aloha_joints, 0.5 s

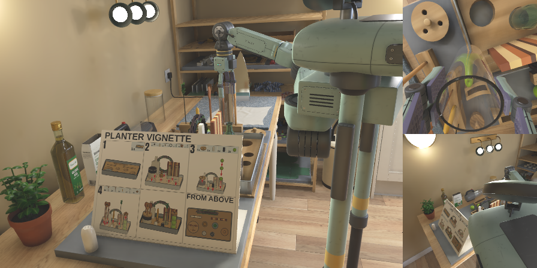R joints 74 109 -77 72 -75 107 2, 693 -336 262, 1 0 -100, -1 100 0, 61. Torso joints 616. Base. Camera -44 840 625, 56 -74 -37, -81 -58 -7
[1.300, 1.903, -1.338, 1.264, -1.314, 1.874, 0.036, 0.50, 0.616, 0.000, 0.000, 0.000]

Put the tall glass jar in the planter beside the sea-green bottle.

[1.576, 1.865, -1.249, 1.669, -1.232, 1.844, 0.116, 0.40, 0.617, 0.000, 0.000, 0.000]
